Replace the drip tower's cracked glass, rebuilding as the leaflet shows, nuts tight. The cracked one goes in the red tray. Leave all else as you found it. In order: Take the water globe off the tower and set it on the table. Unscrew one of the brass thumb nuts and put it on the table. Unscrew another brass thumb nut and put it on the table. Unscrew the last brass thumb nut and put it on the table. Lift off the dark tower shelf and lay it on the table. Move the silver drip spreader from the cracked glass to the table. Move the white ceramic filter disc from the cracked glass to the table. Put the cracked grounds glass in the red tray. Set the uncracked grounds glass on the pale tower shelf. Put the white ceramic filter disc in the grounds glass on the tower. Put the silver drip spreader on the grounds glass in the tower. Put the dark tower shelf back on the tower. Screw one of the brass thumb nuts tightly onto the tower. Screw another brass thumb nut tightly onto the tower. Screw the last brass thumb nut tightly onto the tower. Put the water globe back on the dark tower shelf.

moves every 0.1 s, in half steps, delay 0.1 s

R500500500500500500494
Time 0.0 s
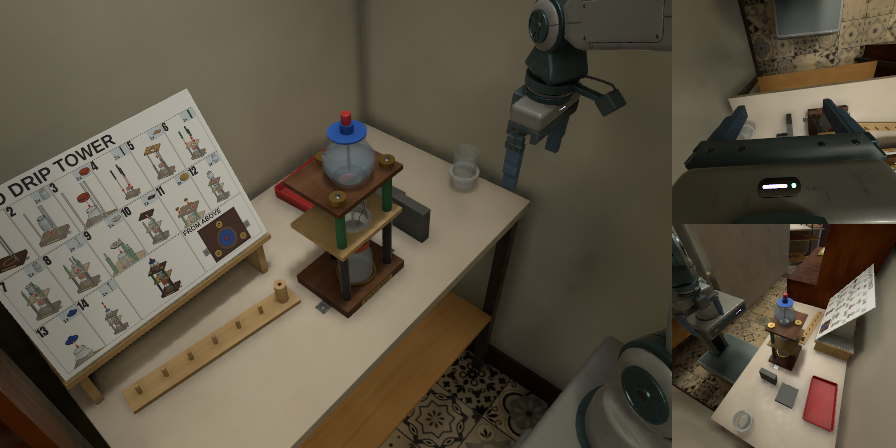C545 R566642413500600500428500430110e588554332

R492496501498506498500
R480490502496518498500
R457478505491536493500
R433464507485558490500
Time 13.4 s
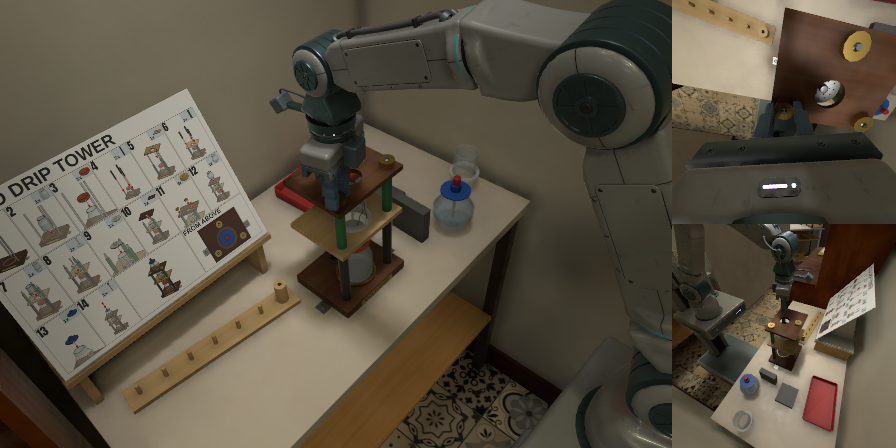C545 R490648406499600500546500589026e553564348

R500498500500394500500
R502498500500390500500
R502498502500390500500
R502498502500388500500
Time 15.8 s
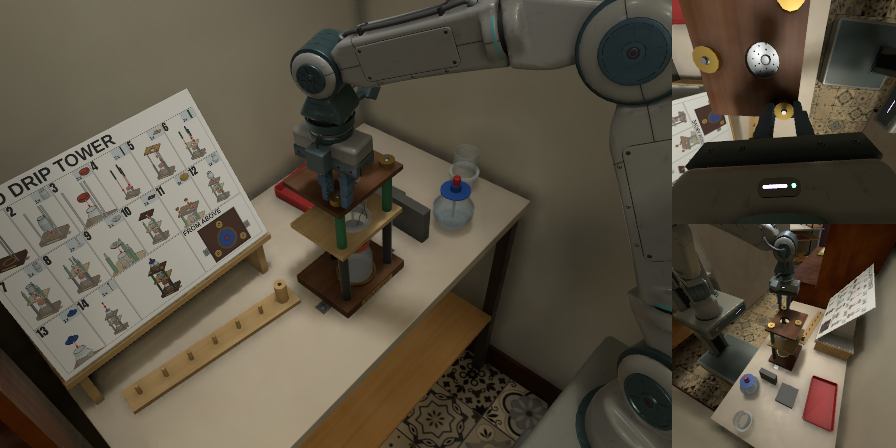C545 R490648406500600501587500450026e565565364

R500498502500388500500
R500498502500390500500
R502498502500390500500
R502496502500388500500
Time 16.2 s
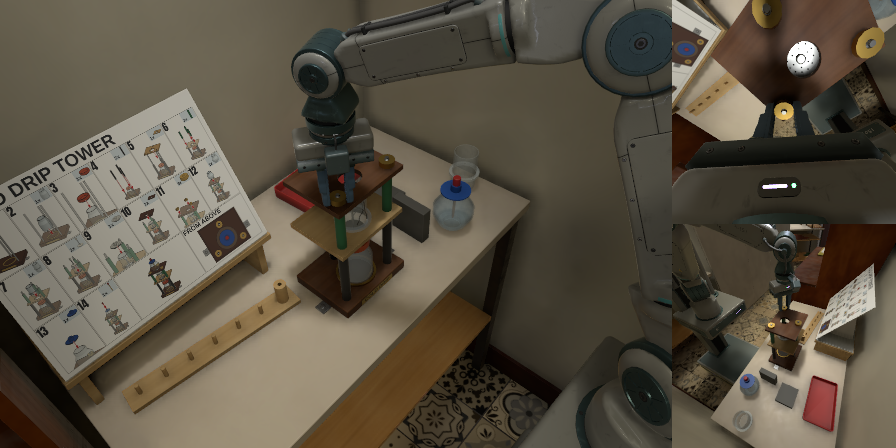C545 R490648406500600500597500526026e568567369

R502496502500388500500
R502496502500396500500
R502496502500432498500
hold
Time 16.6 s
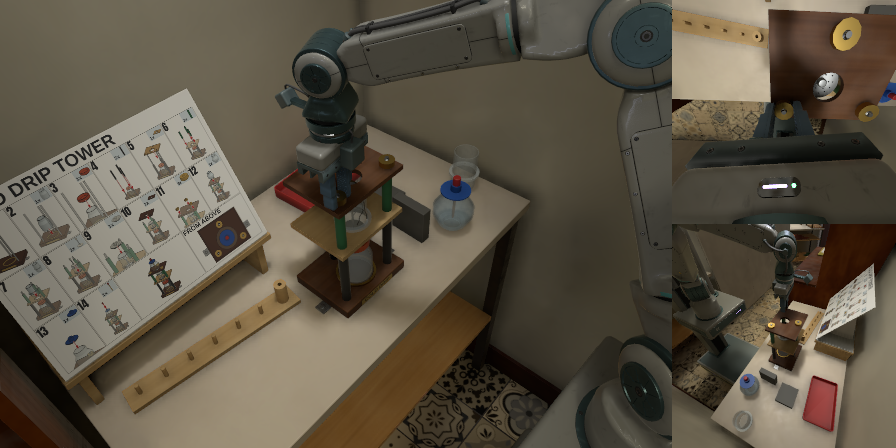C545 R490648406499600500553500585026e571569373

R502496502500496500500
hold
hold
R502496502500502500511
hold
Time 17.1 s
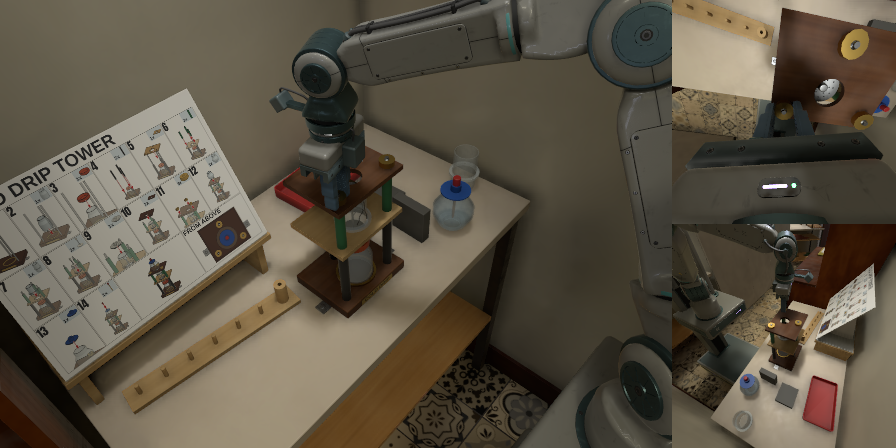C545 R490648406500600500548500587026e571569375

hold
R500502498500500500500
R500502498500508500500
R500500500500546500500
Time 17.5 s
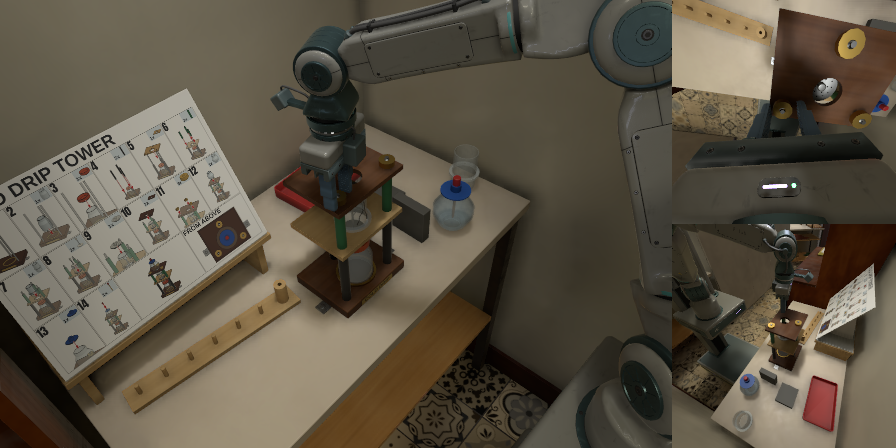C545 R490647406500600500549500587037e571569374

R500500500500588500500
R498500500500612500500
R500500498500618500500
R500500500500618500500
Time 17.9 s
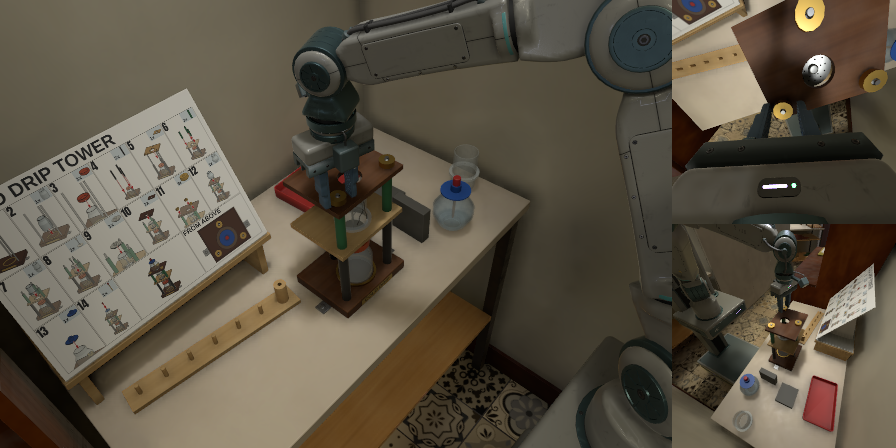C545 R490648406499600500590501543037e569567371

R500500500500618498500
R500500500500618498500
R500498500500618500500
R500498500502618500500
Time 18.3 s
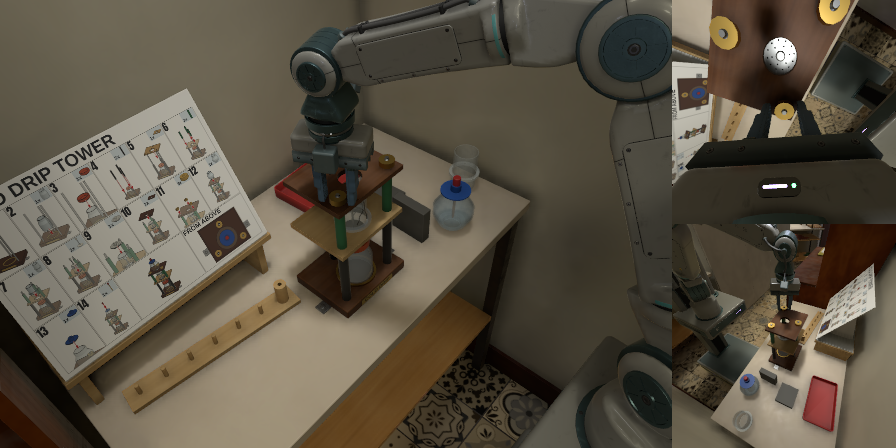C545 R490648406500600500593500462037e566566366

R500500500500618500500
R500500500500616500500
R502500500500616500500
R500500500500618500500
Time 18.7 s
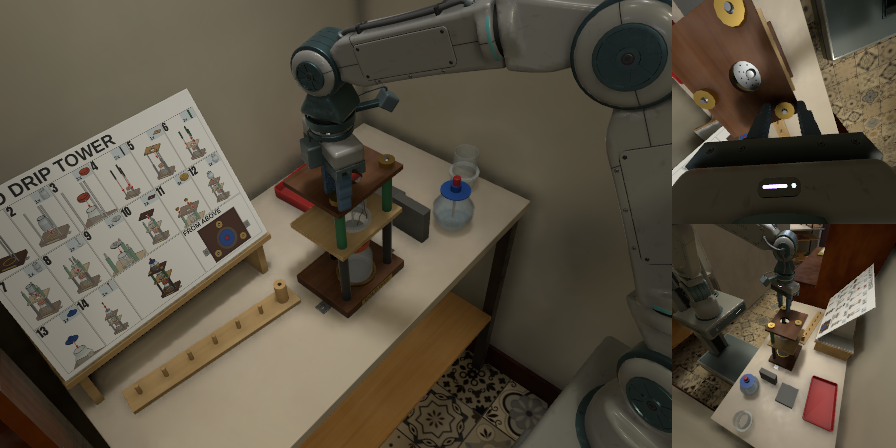C545 R490647406500600500535500406037e563565362

R500500500500618500500
R500500500500618500500
R500500500500618498500e493500491
R500500500500618500500
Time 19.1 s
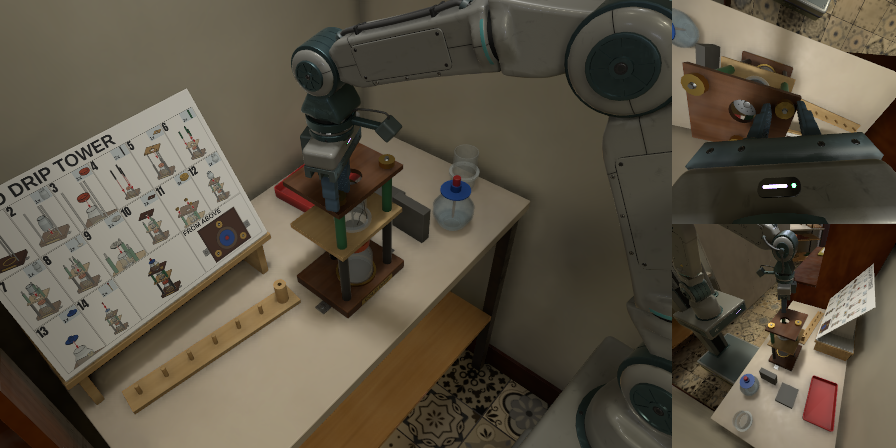C545 R490648406500600500455500411037e561564358

R500500500500618500500
R500498498500618500500
R500500500498618500500
R500500500500618500500
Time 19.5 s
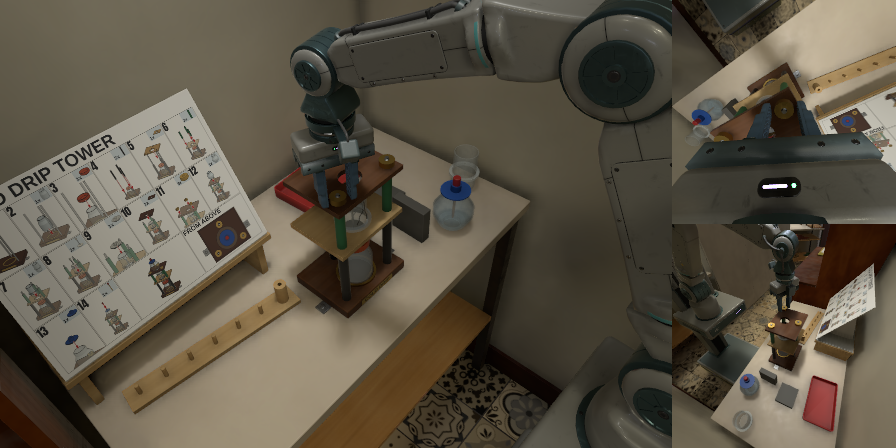C545 R490647406500600500404500473037e559564356

R500500500500618500500
R500500498500616500500
R500500500500616500500
R500500502500618500500
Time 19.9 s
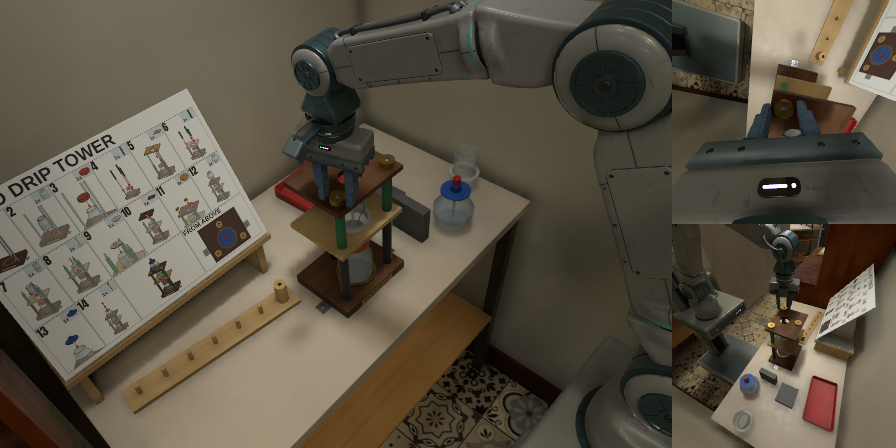C545 R490648406500600500415500553037e557564353

R500500500500618500500
R500500500498618498500
R500500500498618498500
R500500500500618500500
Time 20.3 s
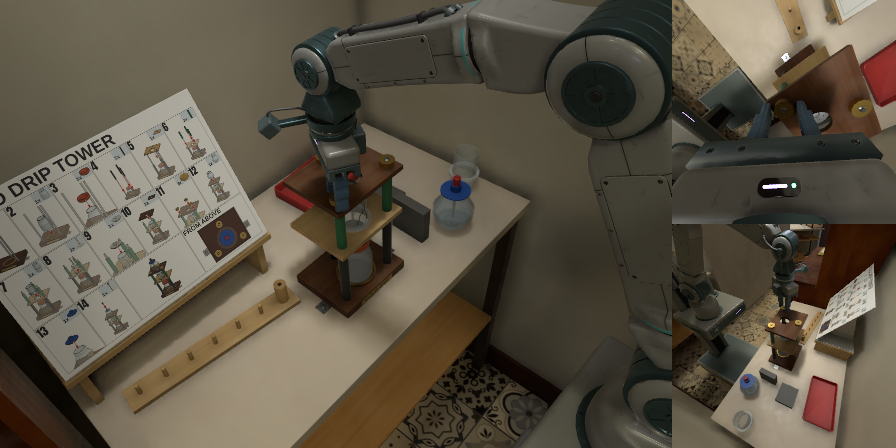C545 R490647406500600499482501598037e555564351

R500500500502612500500
R502500500500584500500
R500502500500556500500
R500500500500538500500
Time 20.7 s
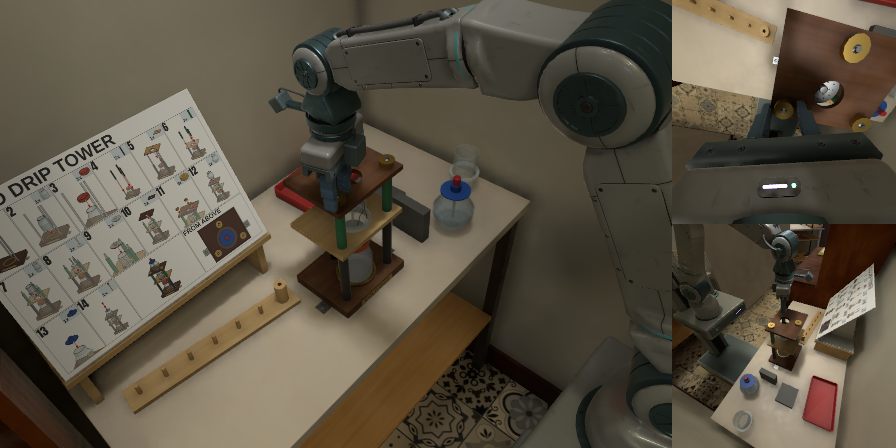C545 R490648406499600500548500588037e553564348

R500500500500534498500e480506482
R500504500498532498500e456512461
R498504500498534500500e440518445
R498500500500530500500e442520445
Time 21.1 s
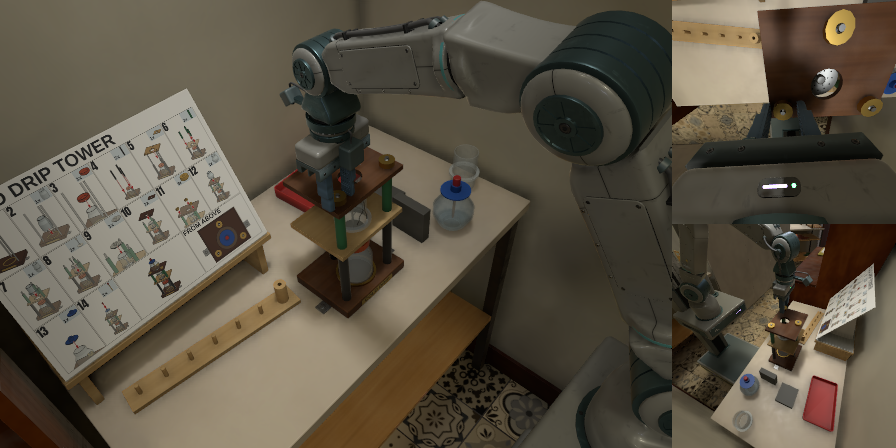C545 R490648406500600500568500574037e549565344

R502498502500518500500
R502498502e485508486
R504498502500502500500
hold
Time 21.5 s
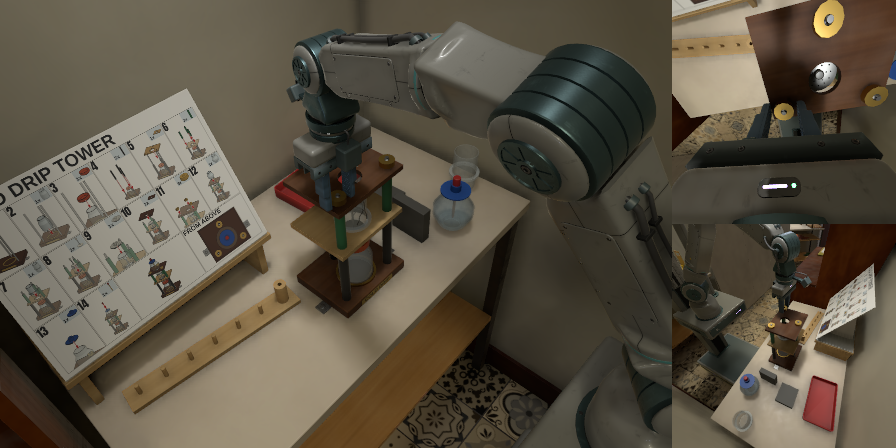C545 R490647406500600500576501565037e541568337

hold
R500500502500500500463
hold
R500500500
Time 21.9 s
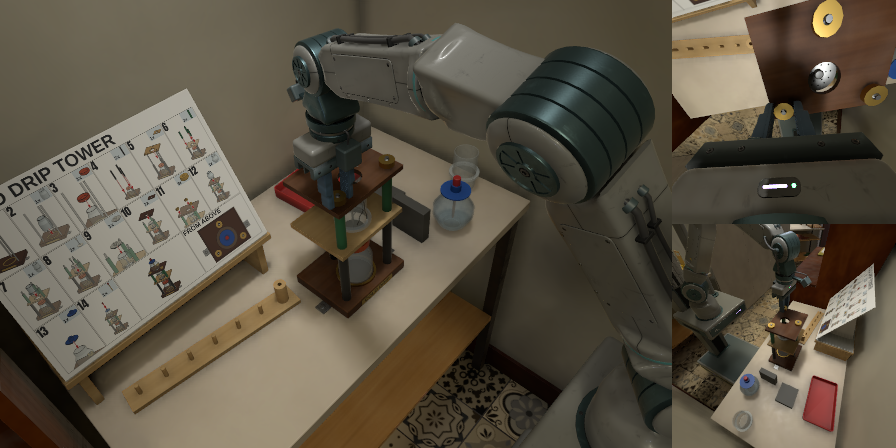C545 R490647406500600500576500565027e541568337

hold
R500500500500490500500
R500500500502450500500
R500500500502408502500
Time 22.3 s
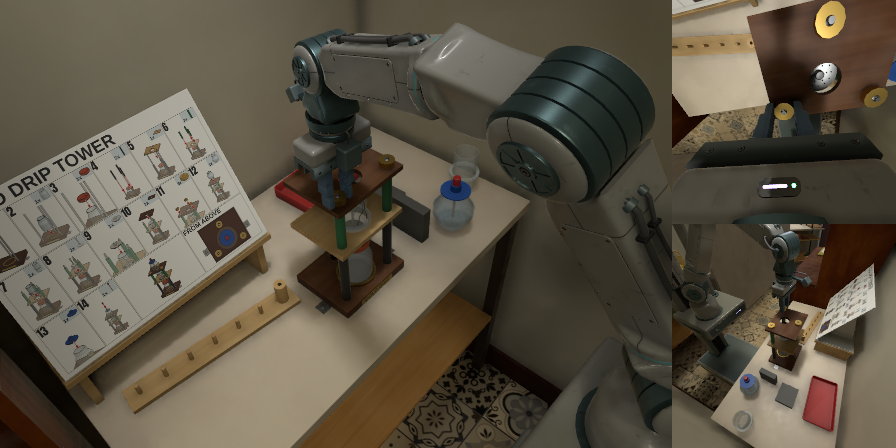C545 R490647406500600500575500567027e541568337

R500500500502386502500
R502500500500382502500
R502500500500382502500
R502500500500382502500
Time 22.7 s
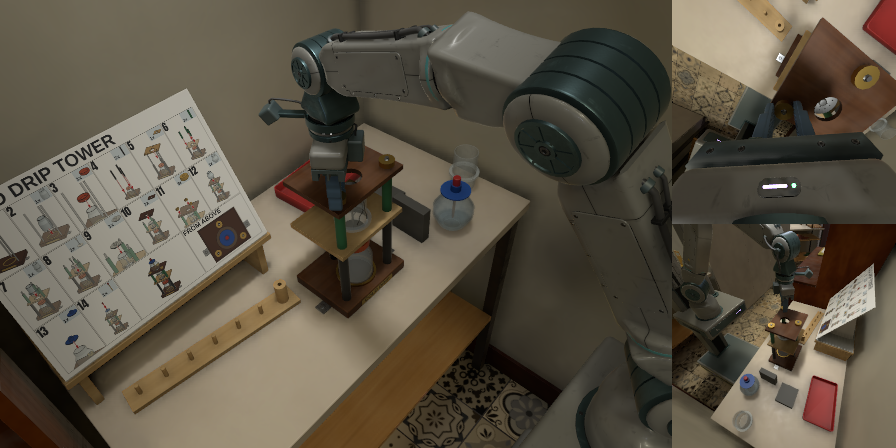C545 R490648406500600500502500600027e545567340

R500500500500382502500
R500500500500382502500
R500500502500382502500
R500500502500382502500
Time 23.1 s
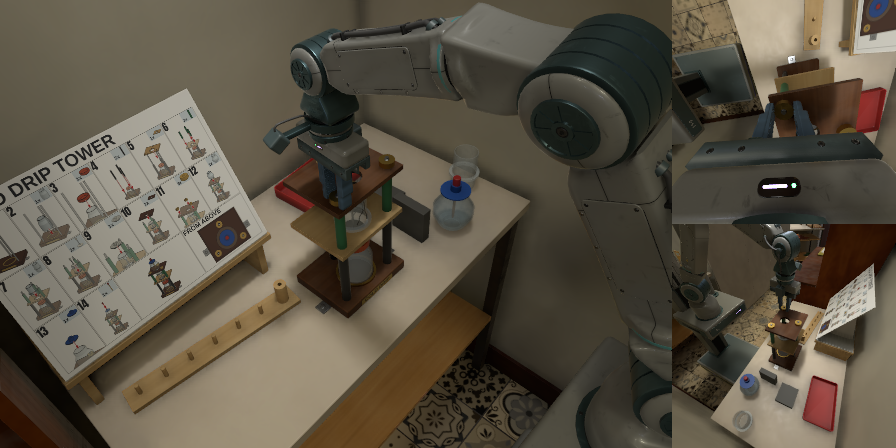C545 R490648406501600500427501569027e548565344

R500498502500382504500
R500498502500382504500
R500498502500384504500
R500498502500384504500
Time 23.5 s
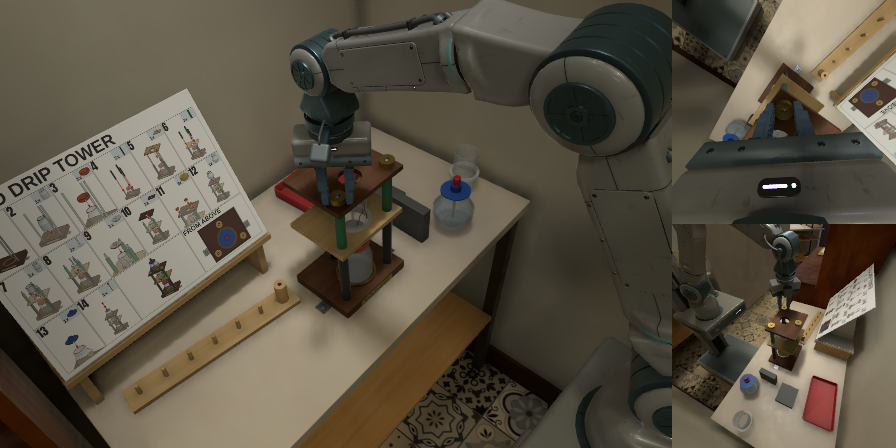C545 R490648406501600500400501493027e551565347

R500498502500382504500
R498498502500382504500
R498498502500382504500
R498498502498382504500
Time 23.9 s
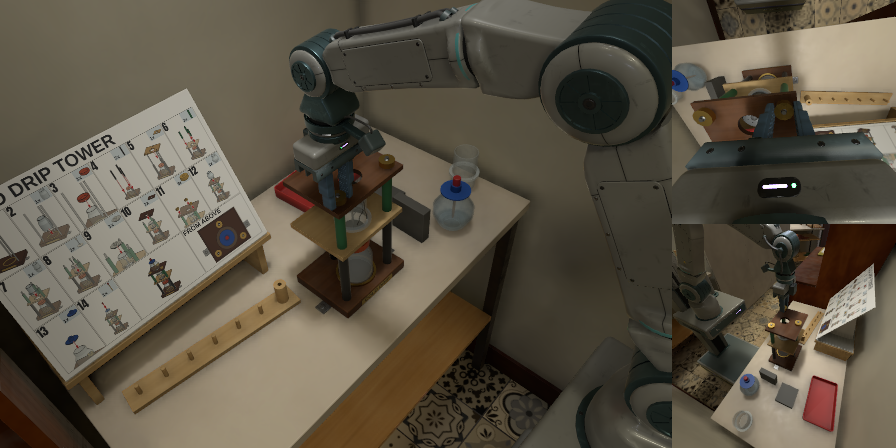C545 R491648406501600501438501422027e554564349

R498498500498382502500
R498498500498382502500
R498498500498382502500
R498498500498382502500
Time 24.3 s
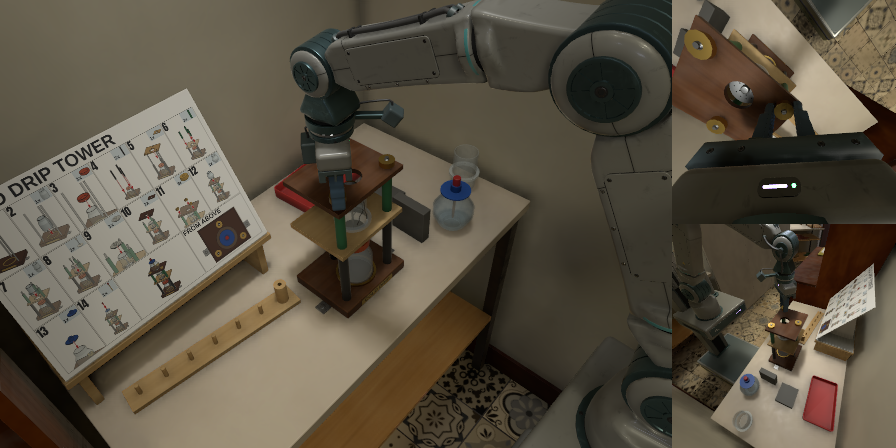C545 R491648406501600501516501401027e556564352

R498498500498382502500
R498498500498382502500
R498498500498382500500
R498498500498382500500
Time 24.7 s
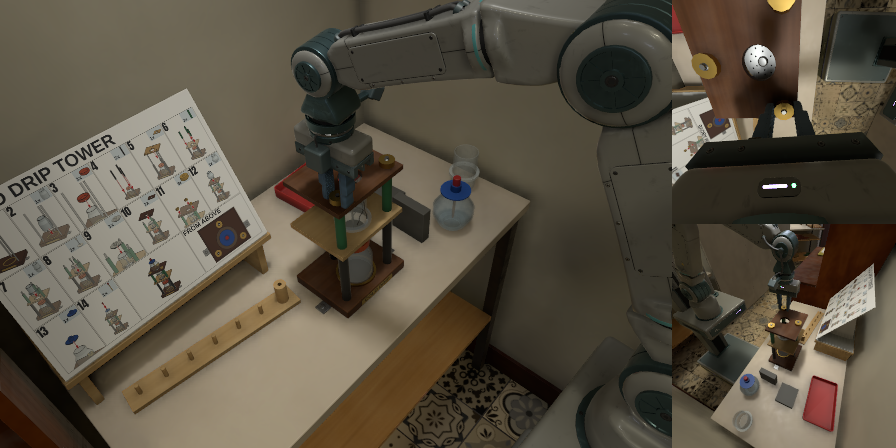C545 R490648406500600501583501445027e558564355

R498498498498382500500
R498498498498382500500
R498498498498382500500
R498498498500390500500
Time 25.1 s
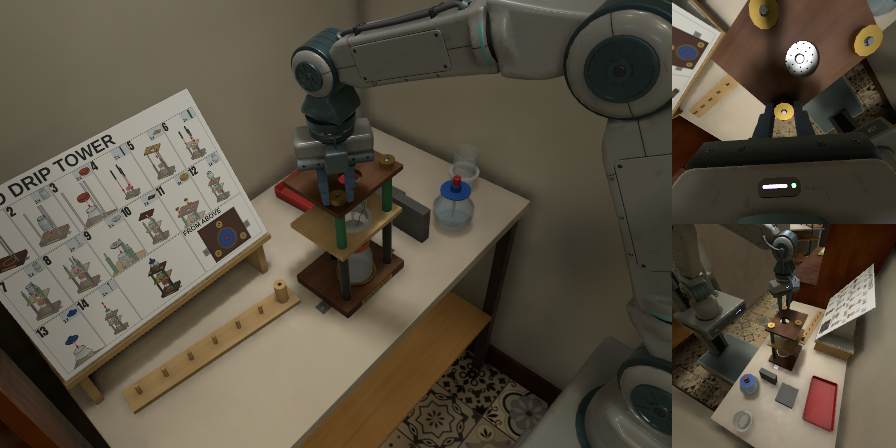C545 R490648406500600500597500524027e561564358

R498498498500418500500e502502504
R500498498500446500500
R500500498500460500500
R500500498500462498500e513504524
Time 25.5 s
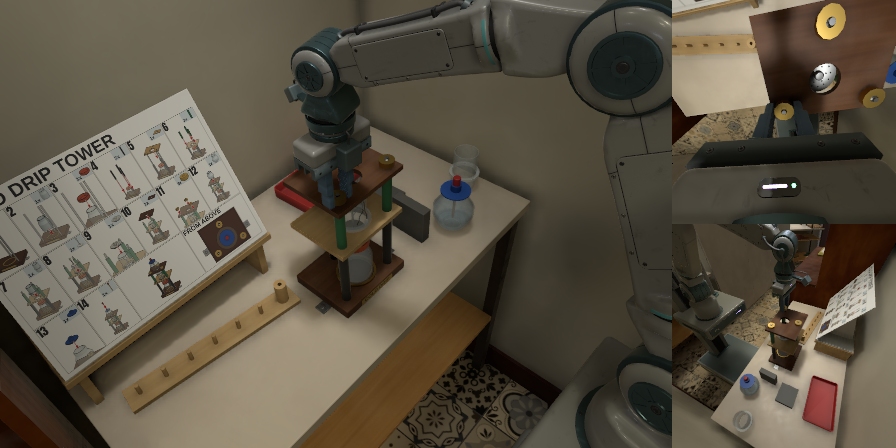C545 R490648406500600500571500570027e562564359

R500502498500462498500e530512552
R500500498500464498500e542520571
R500500500500476500500e534518556
R500498500500490500500
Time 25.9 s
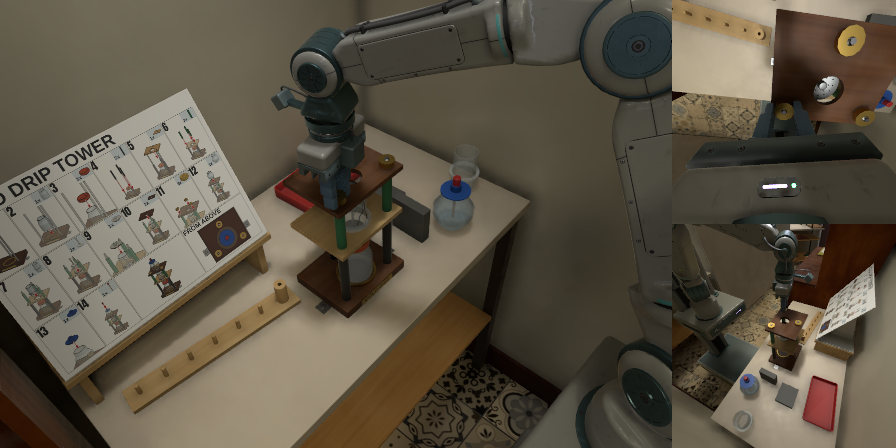C545 R490648406500600500551500586027e567566368

hold
hold
R500498498500500500510
hold
hold
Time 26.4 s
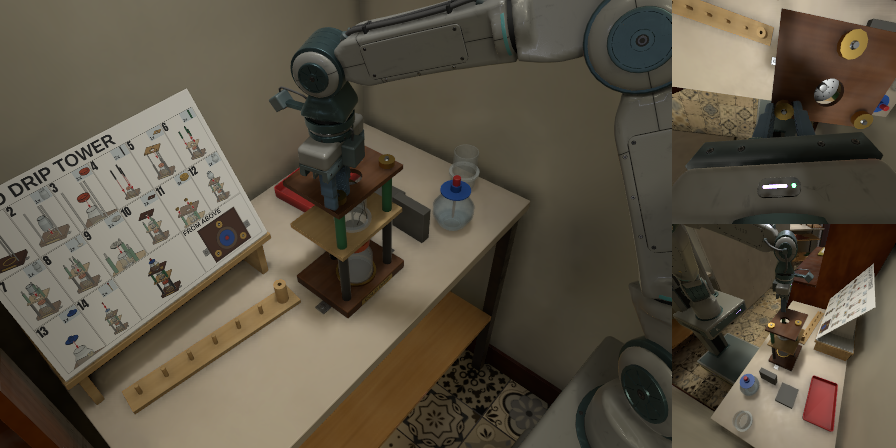C545 R490648406500600500549500587027e569568371

hold
R500502502500518500500
R500500500500560500500
R500500500500598500500
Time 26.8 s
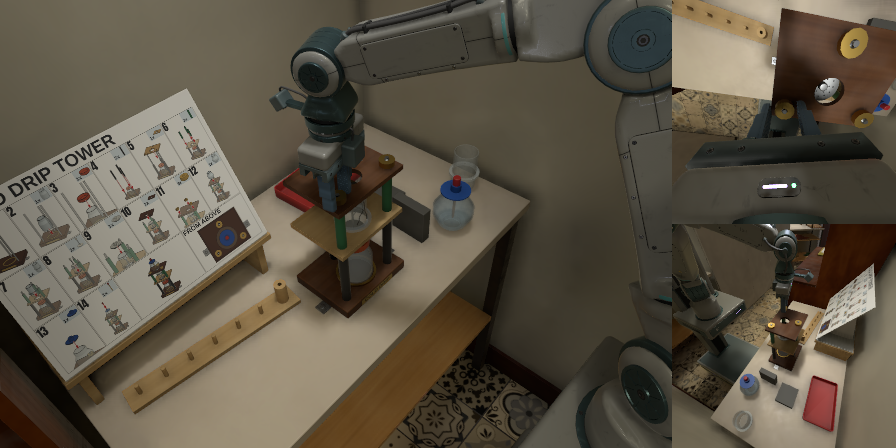C545 R490647406500600500549500587037e569567370

R500500500500614500500
R500500500500618500500
R500498500500618500500
R500498500500618500500
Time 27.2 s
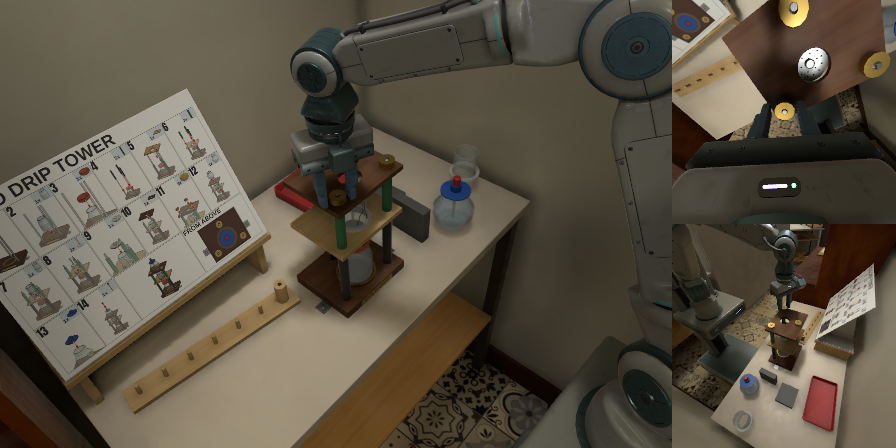C545 R490648406500600500596500528037e566566366

R502500500500618500500
R500500502500618498500
R500500500500618498500
R500500500500616500500
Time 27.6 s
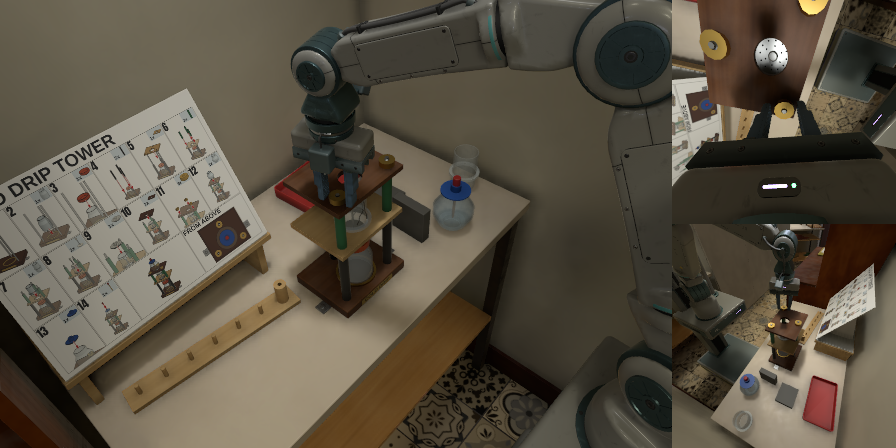C545 R490647406500600500585500448037e564565362

R502500500500616500500
R500500500500618500500
R500500500500618498500
R500500500500618500500
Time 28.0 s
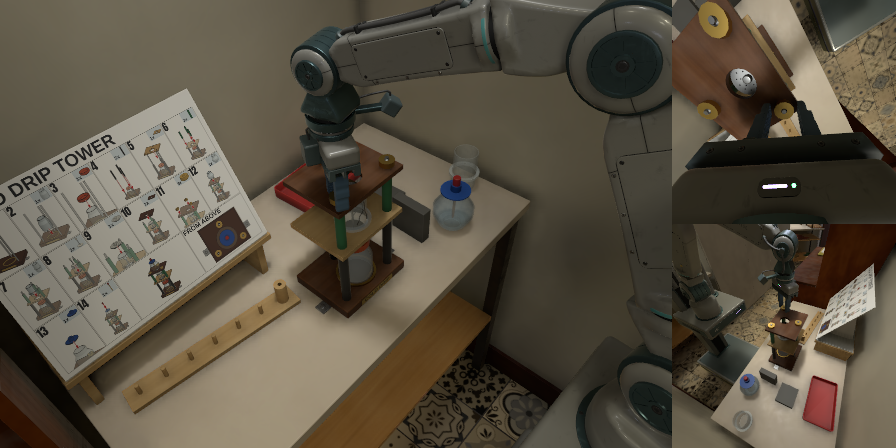C545 R490647406500600500519500402037e561564359

R502498500500618500500
R500500500500618500500
R500500500500618498500
R500500500500618500500
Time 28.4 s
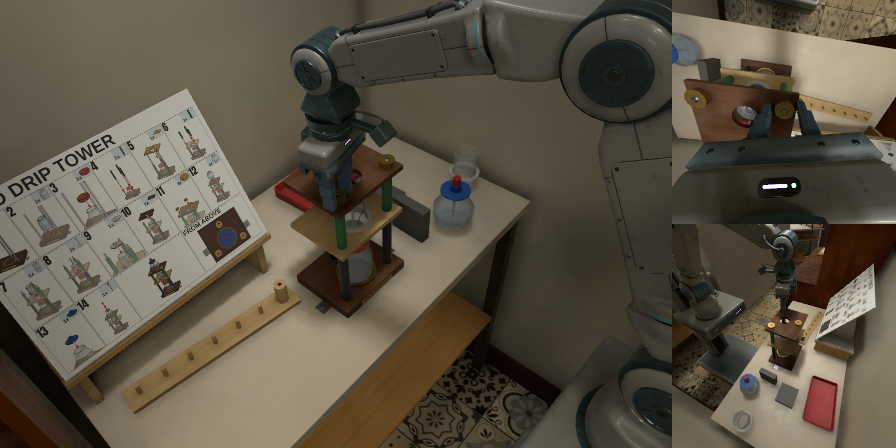C545 R490647406500600500441500420037e559564356

R500500500500618500500
R500500500500618500500
R500500500500618500500
R500500500500618500500
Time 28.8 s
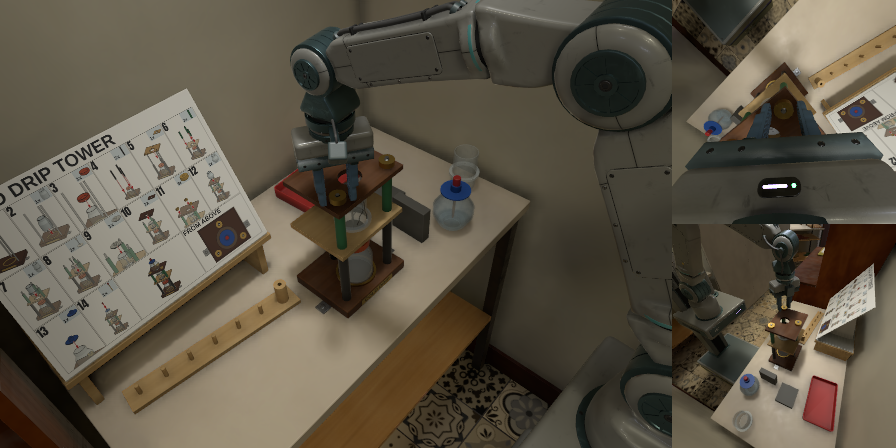C545 R490647406500600500401500490037e557564353

R500498500498616500500
R500500500498616500500
R502500500500618498500
R502500500500618498500
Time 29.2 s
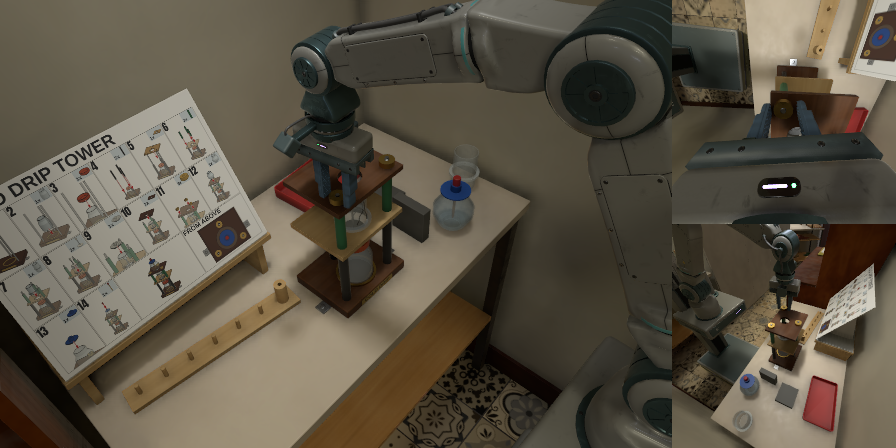C545 R490647406500600499425500566037e555564351

R500500500500618500500
R500500502500618500500
R500500500500618498500
R500500500500606498500
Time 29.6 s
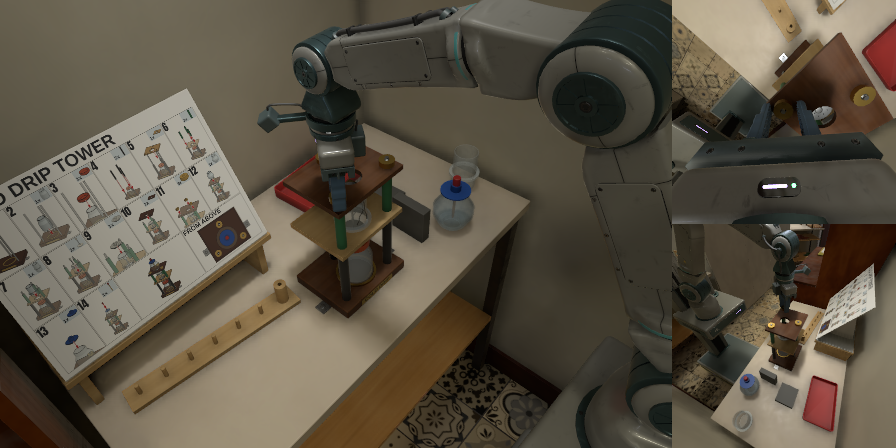C545 R490647406500600500498500600037e553564348

R500500500500578500500
R500500500500552500500
R500500500500540500500
R500502500500536500500e476508477
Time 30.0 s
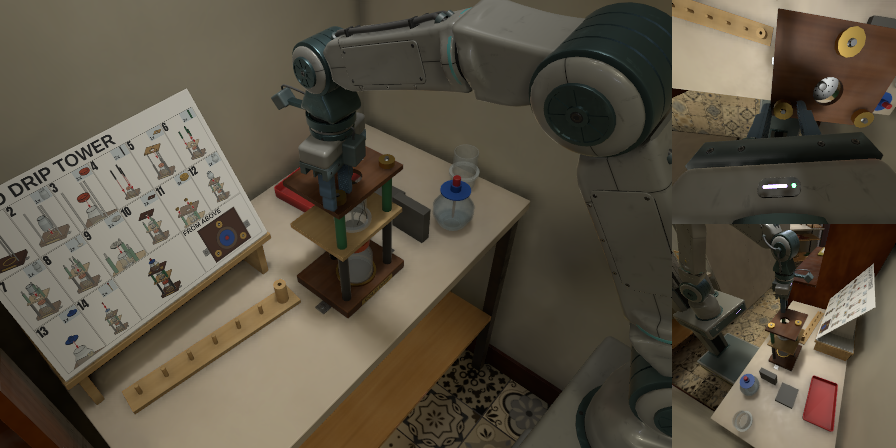C545 R490647406500600500554500584037e551564346

R502504500498536500500e451516454
R498502498498534500500e438524445
R498498500500522500500
hold
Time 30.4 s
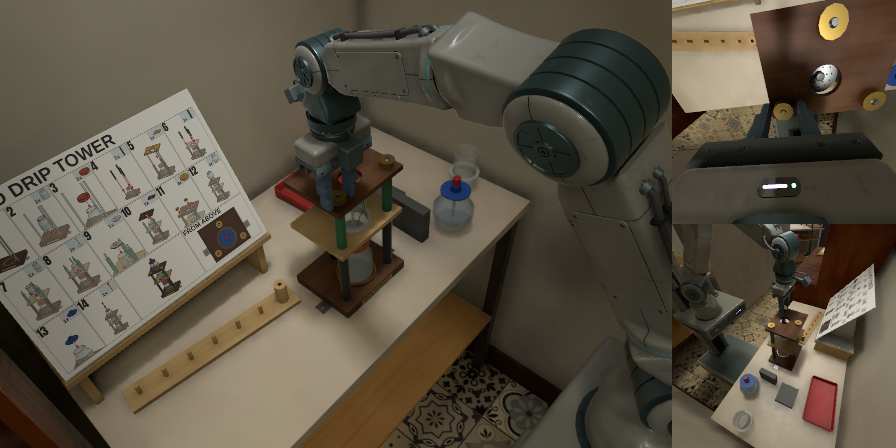C545 R490648406500600499573501568037e543567339

hold
hold
R500500500500498500463
hold
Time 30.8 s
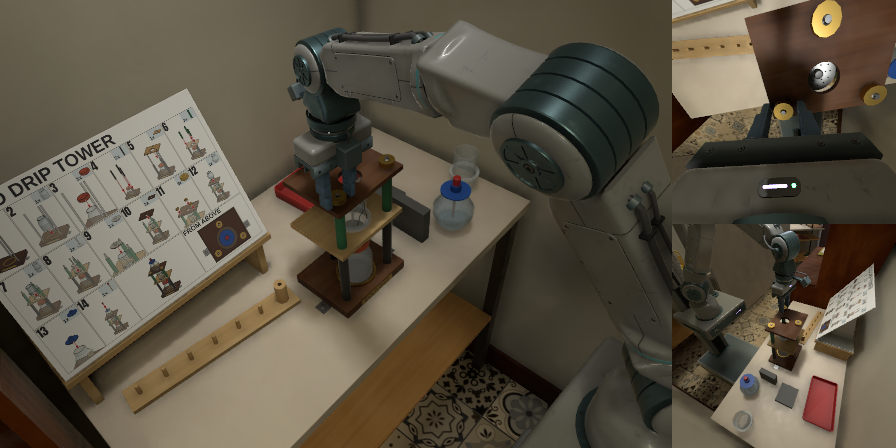C545 R490647406500600500576501565037e541568337

R500500500500500500500
hold
R500500500500490500500
R500500500502450500500
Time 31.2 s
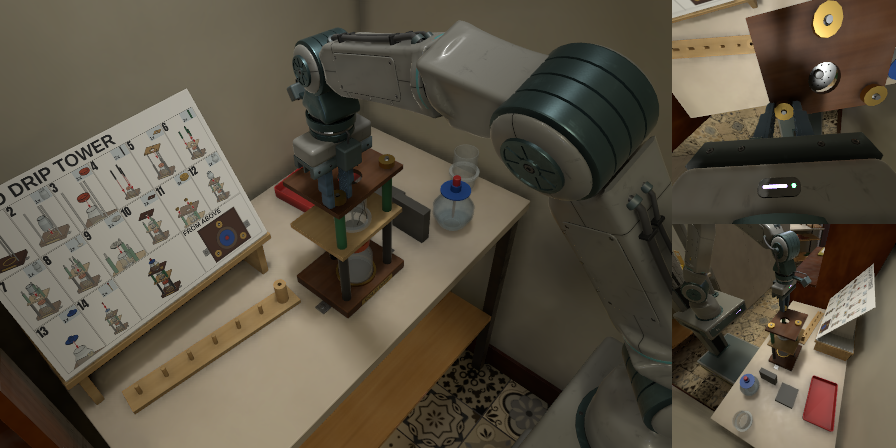C545 R490647406499600500576501565025e542568337

R500500500502408500500
R502500500502386500500
R502500500500382502500
R502500500500382502500
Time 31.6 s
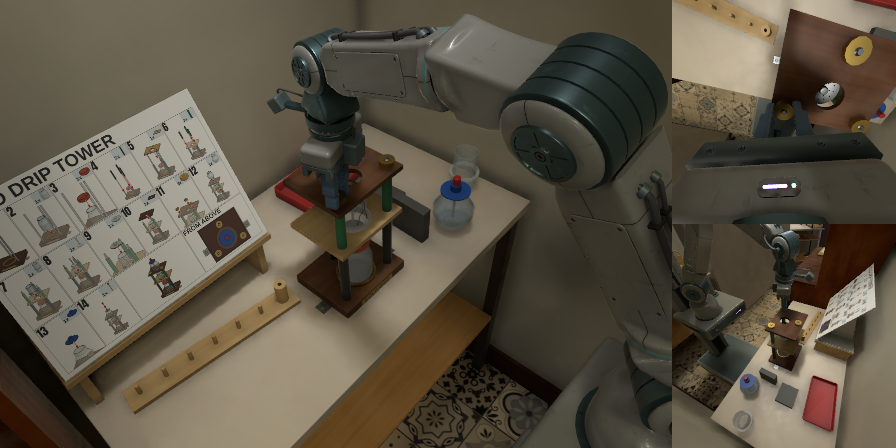C545 R490647406500600500532500595025e544567340

R502500500500382502500
R502500500500384502500
R502500500500384502500
R500500502500382502500
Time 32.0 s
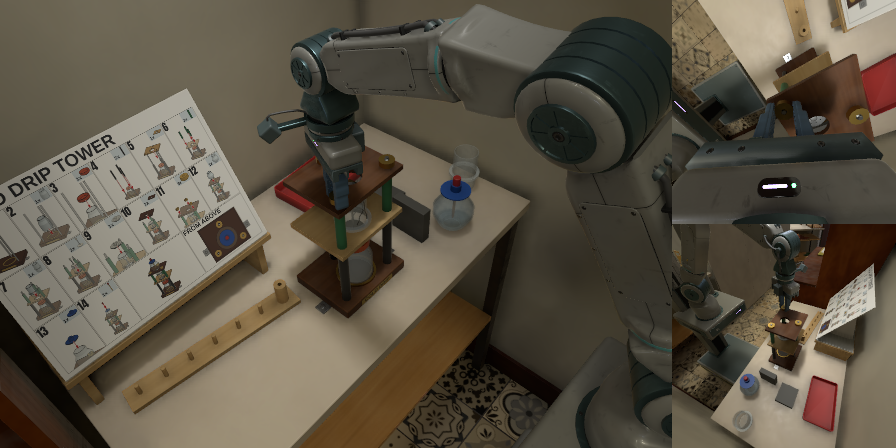C545 R490647406501600500452500588025e548565343

R500500502500382502500
R500500502500382502500
R500500502500382502500
R500500502500382502500
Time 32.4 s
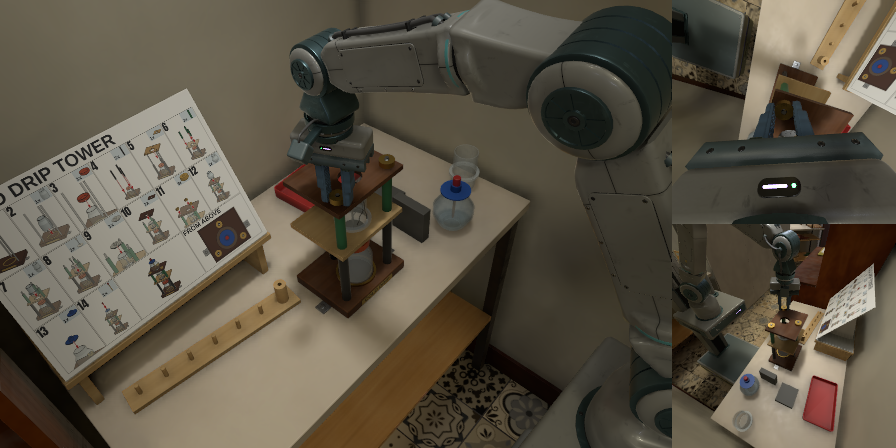C545 R490647406501600500403501524025e551565346

R500500502498382502500
R500500502498382502500
R498500502498382502500
R498500502500382502500
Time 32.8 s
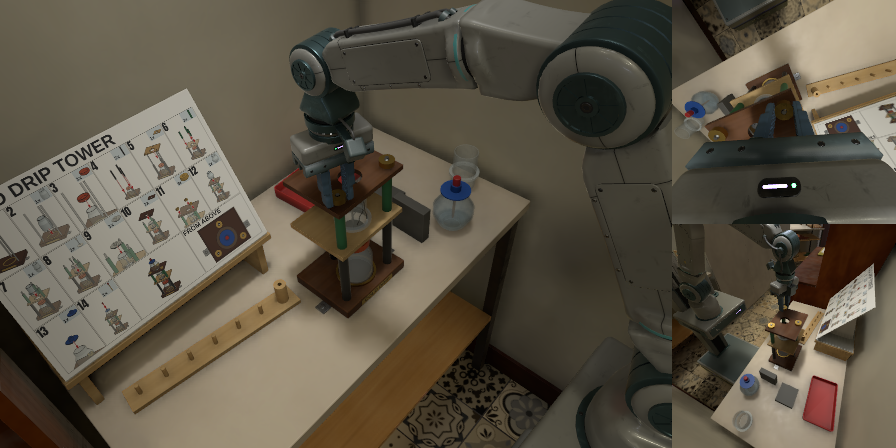C545 R490647406501600500417501445025e553564349

R498500502500382504500
R498500502498382502500
R498500502498382502500e507500509
R498500500498382502500
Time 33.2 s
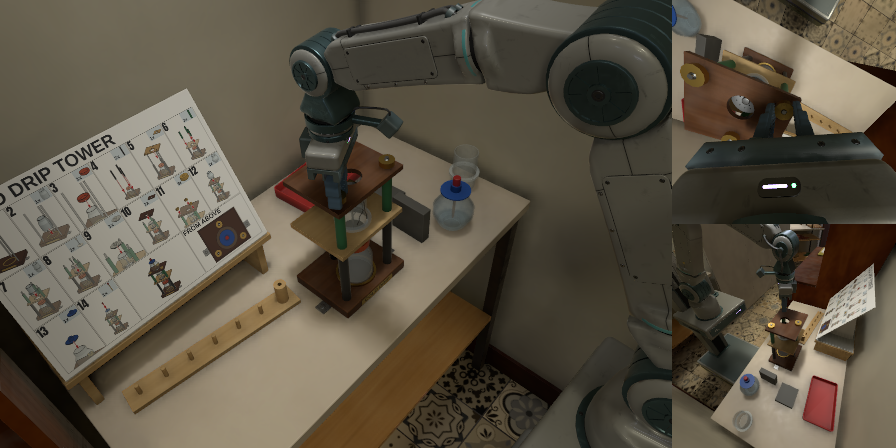C545 R491647406501600501485501401025e556564352

R498500500498382502500
R498500500498382502500
R498500500498382502500
R498500500498384502500
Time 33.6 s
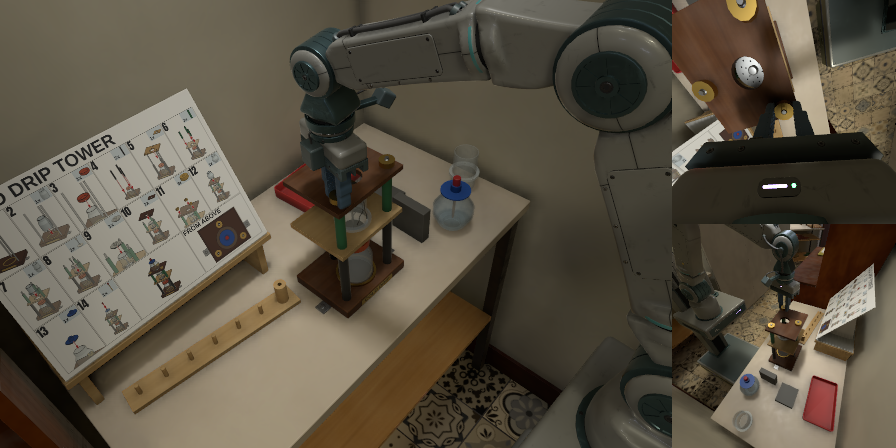C545 R490647406501600501563501422025e558564353

R498500500498382500500
R498500498498382500500
R498500498498382500500
R498500498498382500500
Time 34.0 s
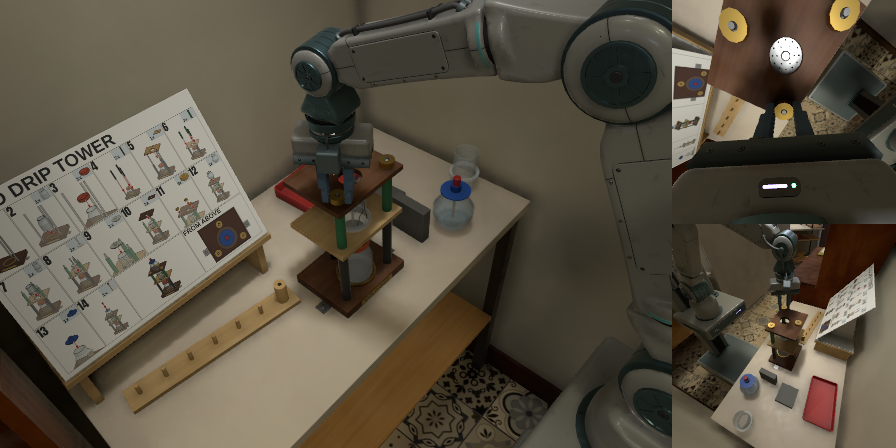C545 R490647406500600501600500493025e560564356

R498502498498390500500
R500502498498416498500
R500502498498444498500
R500502498498460498500
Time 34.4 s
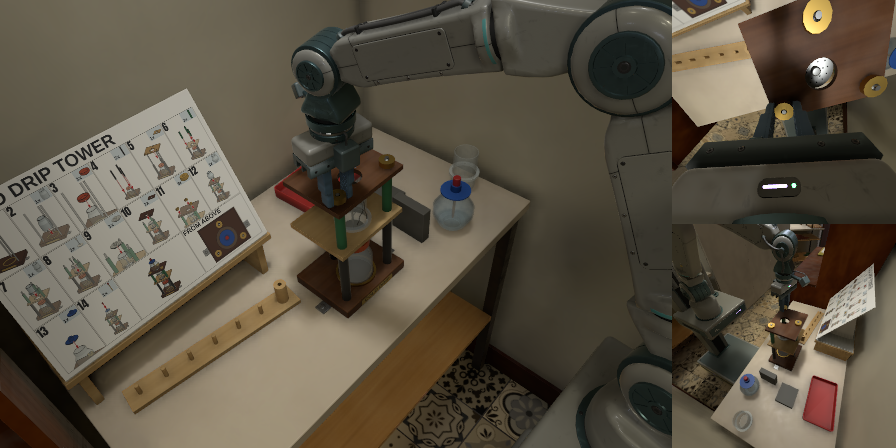C545 R490647406499600501578500562025e562564359

R500502498498464498500e510506521
R500504498498464498500e527512549
R500502498500464498500e540522571
R500502498500474498500e534520558
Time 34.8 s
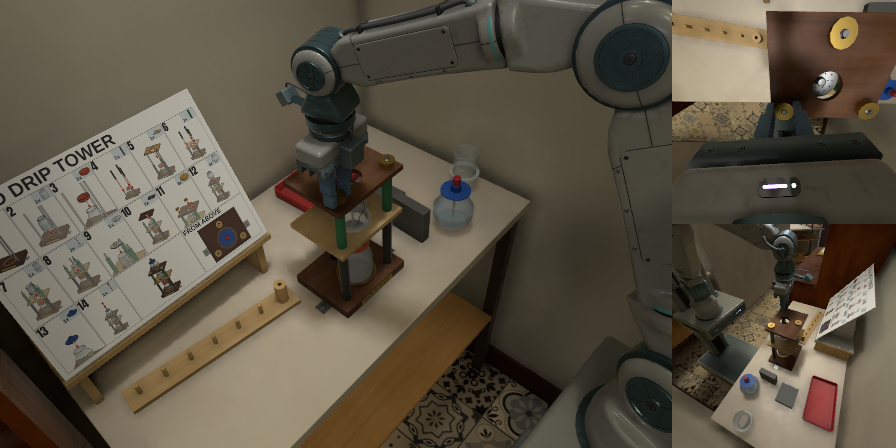C545 R490647406499600500559500581025e565565363

hold
hold
hold
R500502500500500500512
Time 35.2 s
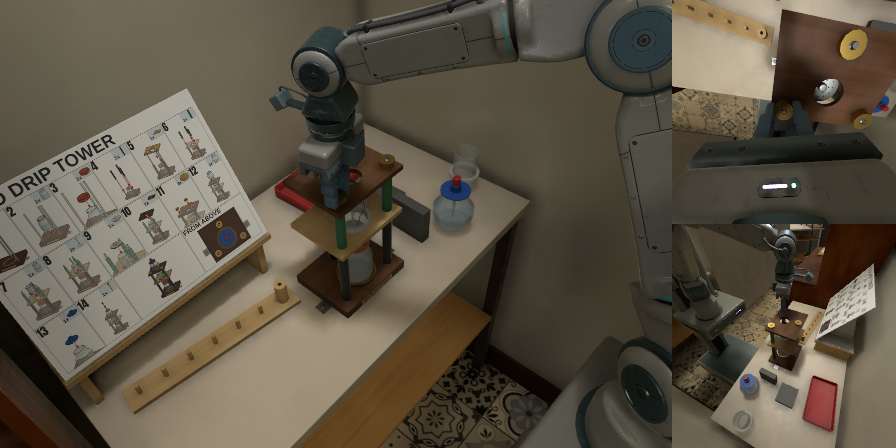C545 R490647406499600500549500587025e569568371

hold
R500500500
hold
R500500500500518498500
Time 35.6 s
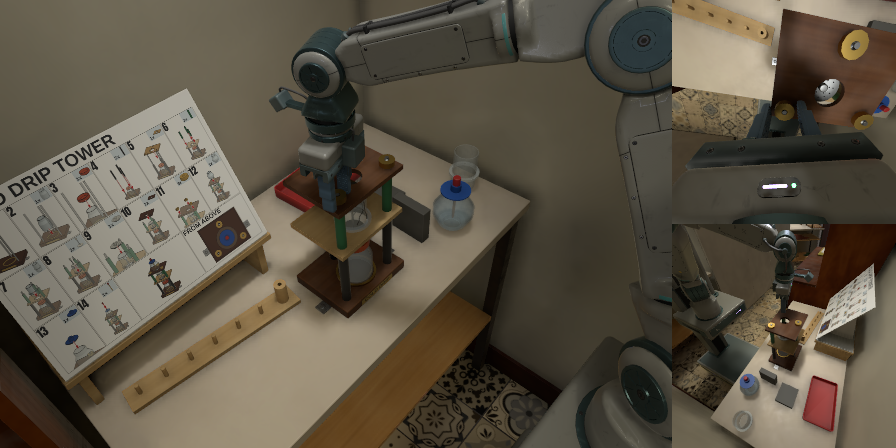C545 R490648406499600500548500588037e569568371

R500500500500560500500
R500500500500598500500
R502498500500616500500
R500500500500618500500
